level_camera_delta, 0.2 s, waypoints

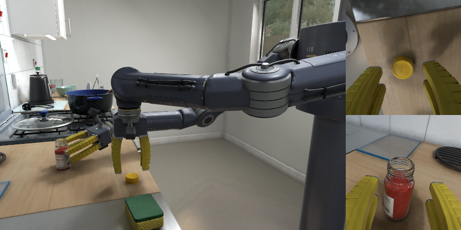R -353 302 770, -73 26 -63, -65 0 76, 71. L -119 311 678, 0 100 0, -96 0 -29, 57. Camera 1255, 0 22 98, 100 -1 0

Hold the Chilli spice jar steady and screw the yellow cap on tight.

R498510492500501500493 L500525499500500500497
